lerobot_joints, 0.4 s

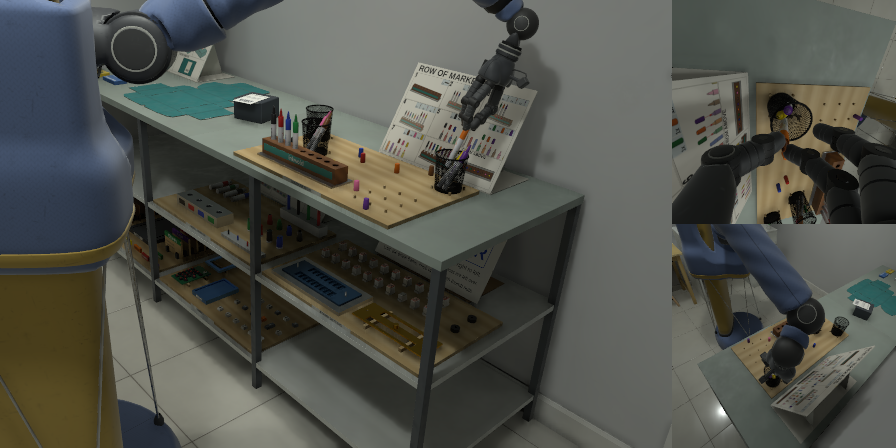R joints -5 121 -49 67 -62 66 -65, 311 -1025 997, -1 34 -94, -59 76 28, 15, tips 0 -10 177, 15 45 178, -15 10 178. Torso joints 610. Base. Camera -1262 -479 1462, 90 -11 -43, -11 -99 4
{"j1.pos": -5.3, "j2.pos": 121.0, "j3.pos": -49.0, "j4.pos": 67.1, "j5.pos": -61.7, "j6.pos": 66.3, "j7.pos": -64.6, "grip.pos": 10, "thumb_x.pos": 0.0, "thumb_y.pos": -9.9, "thumb_z.pos": 176.9, "index_x.pos": 15.2, "index_y.pos": 44.9, "index_z.pos": 178.0, "middle_x.pos": -15.2, "middle_y.pos": 10.0, "middle_z.pos": 177.6, "t1.pos": 610.3, "forward.pos": 0.0, "left.pos": 0.0, "turn_left.pos": 0.0}

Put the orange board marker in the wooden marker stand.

{"j1.pos": 6.0, "j2.pos": 127.0, "j3.pos": -49.2, "j4.pos": 76.9, "j5.pos": -62.8, "j6.pos": 52.7, "j7.pos": -59.0, "grip.pos": 0, "thumb_x.pos": 0.0, "thumb_y.pos": -6.9, "thumb_z.pos": 175.8, "index_x.pos": 15.2, "index_y.pos": 44.9, "index_z.pos": 177.9, "middle_x.pos": -15.2, "middle_y.pos": 5.5, "middle_z.pos": 175.5, "t1.pos": 610.2, "forward.pos": 0.0, "left.pos": 0.0, "turn_left.pos": 0.0}
